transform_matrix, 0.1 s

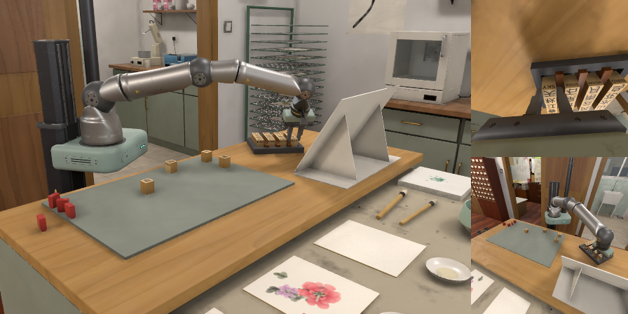R 718 228 53, -15 42 -90, -94 -35 0, 27. Base. Camera 835 -1341 468, -21 93 -30, 98 22 1
matrix: 0.314 -0.937 -0.155 0.718 -0.839 -0.350 0.416 0.228 -0.444 -0.001 -0.896 0.053; gripper: 0.027
base: 0.000 0.000 0.000

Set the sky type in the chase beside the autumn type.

matrix: 0.314 -0.937 -0.155 0.718 -0.839 -0.350 0.416 0.228 -0.444 -0.001 -0.896 0.054; gripper: 0.037
